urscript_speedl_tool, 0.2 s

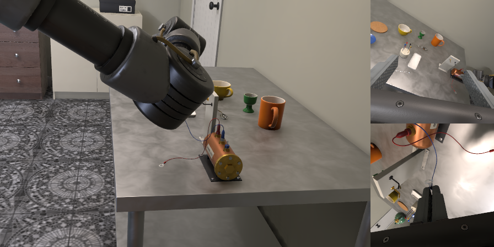R 16 362 1002, 26 79 56, -58 59 -56, 3. L -332 89 1272, 91 40 13, 26 -30 -92, 110. Camera 1298, 3 37 93, 100 -8 0

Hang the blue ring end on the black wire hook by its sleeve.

speedl(in_tool([-0.063, -0.125, 0.068, -0.01, 0.06, -1.14]), a=5) # right
rq_move(255) # right
speedl(in_tool([0.000, 0.000, 0.000, 0.00, 0.00, 0.00]), a=5) # left
rq_move(0) # left
